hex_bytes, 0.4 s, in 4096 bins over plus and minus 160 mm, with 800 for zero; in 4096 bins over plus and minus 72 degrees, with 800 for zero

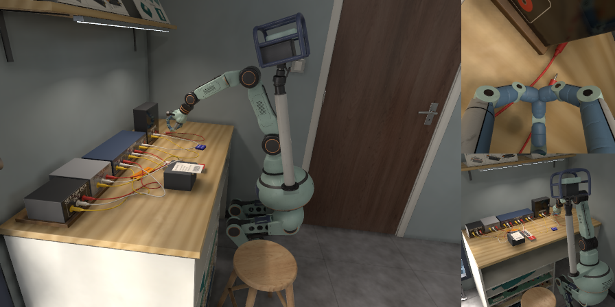R -323 528 1566, -53 83 17, -14 -28 95, 0, tips 0 -7 134, 7 4 134, -6 5 134. Base. Camera 569, 3 39 92, 100 -7 0

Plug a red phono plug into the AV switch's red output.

63571D8C084C77280DFFF800800800800800800800800800800800800
